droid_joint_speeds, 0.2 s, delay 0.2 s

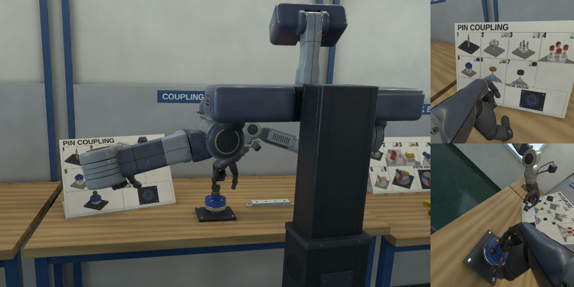R joints 12 65 -71 83 80 -72 -30, 430 96 117, 0 0 -100, -6 100 0, 37, tips 15 9 124, 18 78 126, 6 43 74, -10 40 66, -21 39 60. L joints 94 78 -101 99 61 -35 69, 500 432 112, 37 -41 -83, -75 -67 0, 27, tips 16 -18 106, 16 -76 108, 6 -43 74, -10 -40 66, -22 -39 60. Torso joints 604. Base. Camera -818 458 548, 95 -25 -20, -25 -97 3

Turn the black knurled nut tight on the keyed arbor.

[0.00, 0.09, 0.11, -0.33, 0.26, -0.28, -0.67, 0.57, 0.000, 0.000, 0.000, -0.008, -0.002, -0.001, 0.000, 0.000, 0.000, 0.000, 0.000, 0.000, 0.000, 0.000, 0.000, 0.03, 0.00, 0.00, 0.05, -0.02, -0.01, 0.01, 0.72, 0.000, 0.000, 0.000, 0.000, 0.000, 0.000, 0.000, 0.000, 0.000, 0.000, 0.000, 0.000, 0.000, 0.000, 0.000, 0.000, -0.001, 0.002, 0.00]
